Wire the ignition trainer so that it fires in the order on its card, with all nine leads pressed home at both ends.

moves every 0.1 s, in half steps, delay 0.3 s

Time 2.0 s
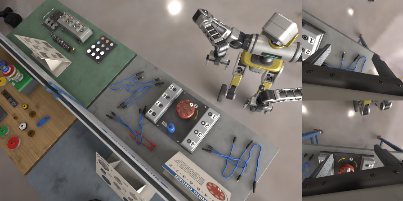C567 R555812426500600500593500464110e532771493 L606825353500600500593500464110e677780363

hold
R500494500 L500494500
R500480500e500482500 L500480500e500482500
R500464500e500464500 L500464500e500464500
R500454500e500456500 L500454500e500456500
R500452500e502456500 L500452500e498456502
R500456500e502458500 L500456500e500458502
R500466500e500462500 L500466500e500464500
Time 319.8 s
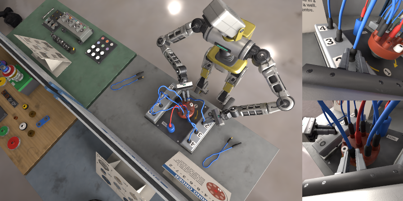C567 R506853384514550415401499484016e467831495 L531862345409535479478501597017e643807355

R500520500 L502520500
R500514500 L502514500
R500508500 L502508500
R500506500 L502506500
hold
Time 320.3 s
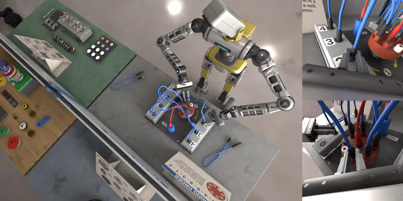C567 R506853383514551415401499484016e467831495 L531862345408534479478501598017e643807356

hold
R500500500500500500500
L502506502
hold
hold
R500500500500500500511 L502506502502500498510
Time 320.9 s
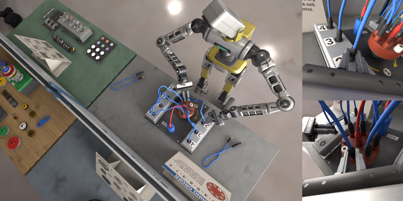C567 R506853383514552416401500484016e466830494 L531862345409536479478500598017e643806355

hold
hold
hold
R500500502 L502500500
R496492515502500500500 L510494502
R492484529502500500503 L523488505
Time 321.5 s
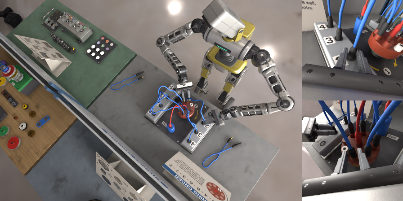C567 R506853383514552416401500484027e466830494 L531863345409536479478500598027e643806355

R487476536502502500500 L529484508
R479474538506506501500 L532480509500502498523
R454472533514516502500 L528476512499508496500
R429470527520524501500 L522470515501514496500
R419472524524528500500 L513460520501522494500
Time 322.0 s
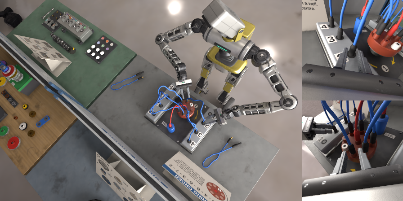C567 R504850389513553416401500484030e464827499 L535861346409537479478500598027e647804357

R415472525526530500500 L508452525502530490500
R410476532528530500500 L507444531502536488500
R405480543528530500500 L507438533500540488500e507454505
R403486551528530500500 L509436535498542488500e509476507
R406492559530530497500 L513434534498542488500e505486505
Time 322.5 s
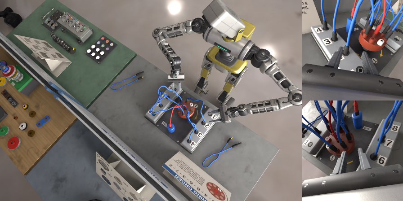C567 R485842397495568427400500507030e460815503 L541851351410542495495500600050e654795360

R408496562528528498500 L517432532499542492500
R409500568528526498500 L523430533500542500500
R412504572528526498500 L529430532505542509500
R416506573526524496500 L532436527511540517500
R418508573526524496500 L536442523516534524500
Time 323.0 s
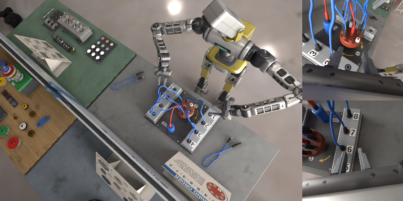C567 R459838412480585452406496534030e459807508 L544833361419552529533499594050e657787361

R420512573525526494500 L539450518521528529500
R420518575523528492500 L541456514525522531500
R422524574523528490500 L540460510527520530500
R426532572522530487500 L538464508526518526500
R429540567520536483500 L533468507524516523500
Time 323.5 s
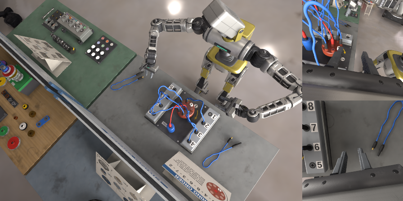C567 R436840432476595481416490554030e459803513 L554816368427533560563500577050e660789363

R438556558515540480500 L527474506519514519500
R449572548509542476500 L521482503514510514500
R459582537503542477500 L512490502509506509500
R467584525499540478500 L504496501
R478570517497532482500
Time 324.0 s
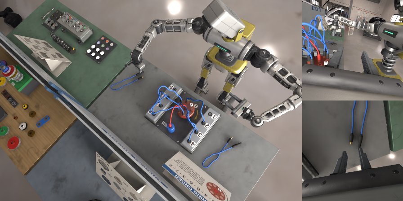C567 R416850451489599505436489576030e459804510 L564806370434500575575500566050e661792364

R485550510496524488500
R491528505497514494500
hold
hold
R500500500
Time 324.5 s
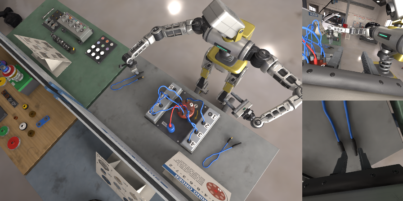C567 R408870458511599504463500593030e459810500 L565805370436495576577500564050e661792364

hold
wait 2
L500500502
hold
hold
R500504500
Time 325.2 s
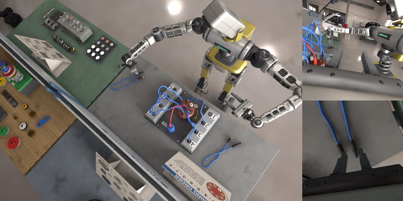C567 R407871459511599504465500594030e459811500 L565805370436495576577500564050e661792364

R502520502500496500500
R507536505500492500500
R509536505500494500500
R507528505500496500500
R502520502
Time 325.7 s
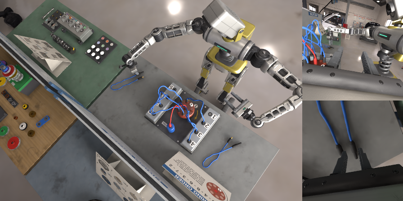C567 R408874459511599504463500593030e459812500 L565805371436495576577500564050e661792364

R500512500
R500510500
R500510500
R500510500
R500510500
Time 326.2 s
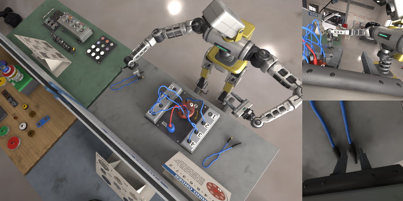C567 R409880460511599505460500592030e460814500 L565805371436495576577500564050e661792364

R500510500
R500510500
hold
R500502500500498500470
hold
